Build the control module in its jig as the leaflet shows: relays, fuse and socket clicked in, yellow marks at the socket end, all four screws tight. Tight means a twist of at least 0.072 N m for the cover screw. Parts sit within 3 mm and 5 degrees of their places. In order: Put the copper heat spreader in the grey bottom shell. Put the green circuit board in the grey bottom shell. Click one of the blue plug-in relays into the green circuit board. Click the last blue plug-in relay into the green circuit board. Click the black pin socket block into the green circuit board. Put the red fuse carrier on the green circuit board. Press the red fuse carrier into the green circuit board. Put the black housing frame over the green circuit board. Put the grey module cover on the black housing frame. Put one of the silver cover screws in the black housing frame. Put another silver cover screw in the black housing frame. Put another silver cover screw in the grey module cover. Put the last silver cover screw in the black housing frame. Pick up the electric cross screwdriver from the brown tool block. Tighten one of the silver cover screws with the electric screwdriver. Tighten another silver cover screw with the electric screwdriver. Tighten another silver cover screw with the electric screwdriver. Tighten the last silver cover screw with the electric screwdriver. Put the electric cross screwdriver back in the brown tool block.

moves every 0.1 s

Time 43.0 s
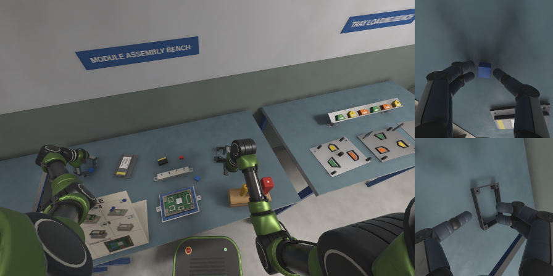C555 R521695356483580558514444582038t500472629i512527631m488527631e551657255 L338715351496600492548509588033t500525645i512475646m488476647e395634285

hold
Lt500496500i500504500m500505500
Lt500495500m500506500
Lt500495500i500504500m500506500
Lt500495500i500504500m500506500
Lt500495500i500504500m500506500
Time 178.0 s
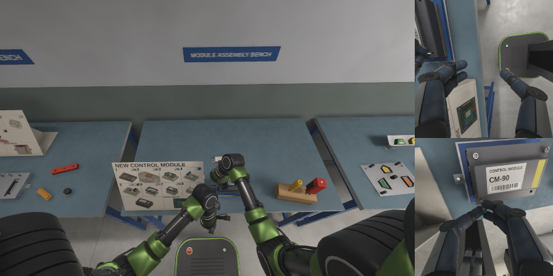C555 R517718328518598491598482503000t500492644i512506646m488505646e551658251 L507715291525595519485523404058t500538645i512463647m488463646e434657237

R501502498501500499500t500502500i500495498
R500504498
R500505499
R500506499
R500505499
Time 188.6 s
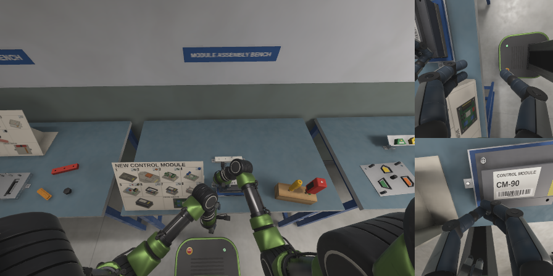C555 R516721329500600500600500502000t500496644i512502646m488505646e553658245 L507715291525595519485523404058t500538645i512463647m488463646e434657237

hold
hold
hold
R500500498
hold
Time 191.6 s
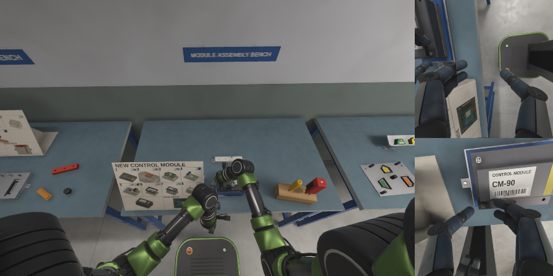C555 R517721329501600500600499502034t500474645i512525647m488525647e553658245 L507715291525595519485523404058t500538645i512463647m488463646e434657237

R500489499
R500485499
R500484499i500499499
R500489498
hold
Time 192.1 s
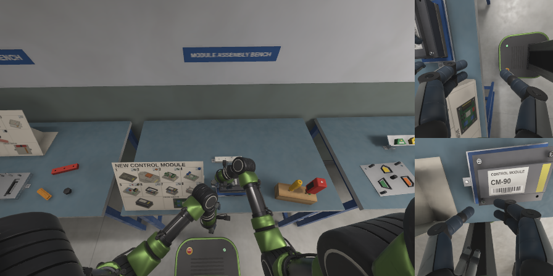C555 R517716328500600500600500502034t500474645i512525647m488525647e553658244 L507715291525595519485523404058t500538645i512463647m488463646e434657237

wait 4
R500499500
R499499500
hold
hold
R500499499
hold
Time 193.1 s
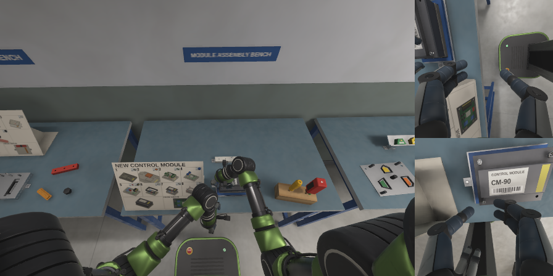C555 R517715329500600500600500502034t500474645i512525647m488525647e553658245 L507715291525595519485523404058t500538645i512463647m488463646e434657237

hold
R504501510500500499500t500508500i500492500m500491500
R509503522499500498500t500504499i500497499m500496499
R515505539498500497500t500517494i500487496m500486496
R519507550497500495500t500504500i500495500m500495500
R521508558496500494500i500498501
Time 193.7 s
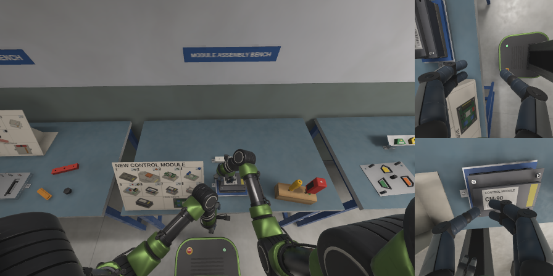C555 R521717339503600498600497502012t500486642i512515645m488514645e551657256 L507715291525595519485523404058t500538645i512463647m488463646e434657237

R522508560496500492500t500498503i500500502m500500502
R522507560496500492500t500509497i500493498m500492497
R522507559497500492500t500523489i500482493m500482492
R522508558497500493500t500503499i500497499m500497499
R521510555497500494500t500491504i500505503m500507503
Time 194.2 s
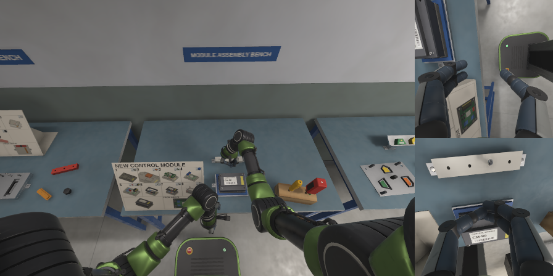C555 R531721363514599492599486503000t500497640i512506643m488505643e549650283 L507715291525595519485523404058t500538645i512463647m488463646e434657237

R517513544498500495500
R512515531i500505502
R506516516
R503516506
R501516500
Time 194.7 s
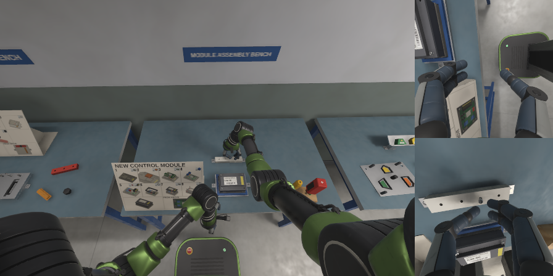C555 R536727376518598489598482503013t500485645i512514647m488514646e548640301 L507715291525595519485523404058t500538645i512463647m488463646e434657236

R500515499
hold
hold
R500501499
hold
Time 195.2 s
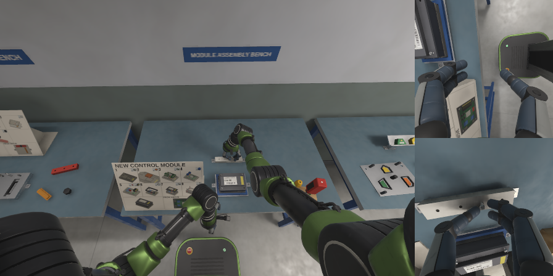C555 R536731376518598490598482503013t500485645i512514647m488514646e548638304 L507715291525595519485523404058t500538645i512463647m488463646e434657236

hold
hold
hold
R498499500t500499501
R497499501
Rt500499501
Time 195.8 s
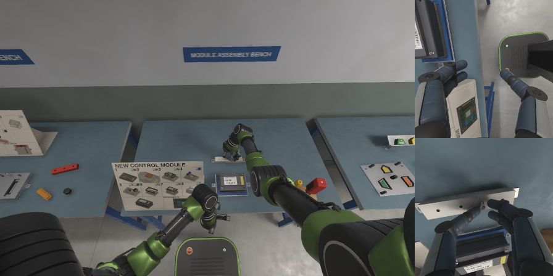C555 R535731377518598490598482503012t500485645i512514647m488514646e548638304 L507715291525595519485523404058t500538645i512463647m488463646e434657236

R498499501
hold
hold
hold
Rt500504500i500496500m500496500
Rt500505500i500495500
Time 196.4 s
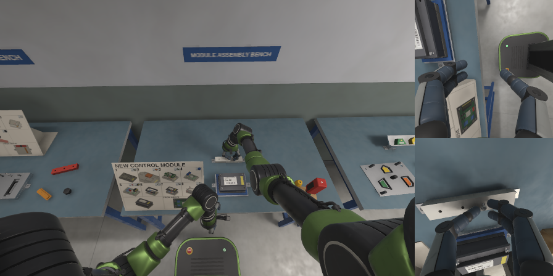C555 R535731377518598490598482503011t500485646i512514647m488514646e548637305 L507715291525595519485523404058t500538645i512463647m488463646e434657236

Rt500505500i500495500m500495500
Rt500505500i500495500m500495500
Rt500505500i500495500m500495500
Rt500501500i500499500m500495500
Rt500502499i500498499m500499499
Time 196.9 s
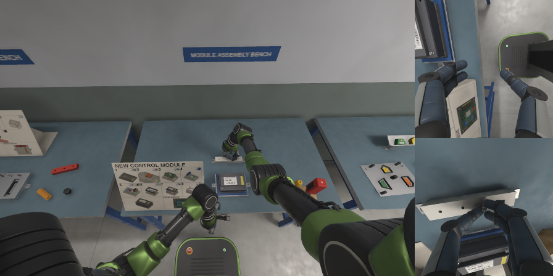C555 R535731377518598490598482503000t500492646i512508647m488507647e548637305 L507715291525595519485523404058t500538645i512463647m488463646e434657236

Rt500505498i500496498m500498499
Rm500499499
Ri500495498m500498499
hold
hold
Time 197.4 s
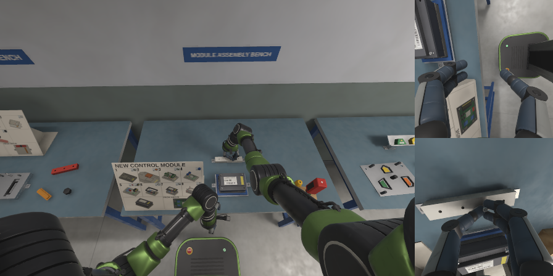C555 R535731377518598490598482503000t500494645i512508647m488505645e548637305 L507715291525595519485523404058t500538645i512463647m488463646e434657236

R501495498
R501491498
R501486498
R501482498
R500474498
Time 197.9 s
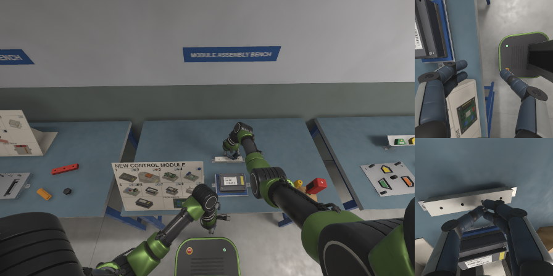C555 R535728377518598490598482503000t500494645i512508646m488505645e548639302 L507715291525595519485523404058t500538645i512463647m488463646e434657236

R501467496
R503459486
R506456474
R509463458
R512473446
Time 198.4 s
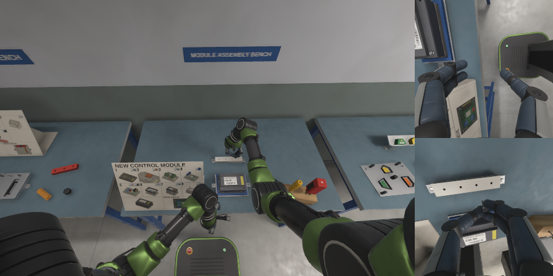C555 R537713370518598491598482503000t500494645i512507646m488505645e550647290 L507715291525595519485523404058t500538645i512463647m488463646e434657236

R514486438
R515494435499500499500
R515499434
R514501434
R514506436
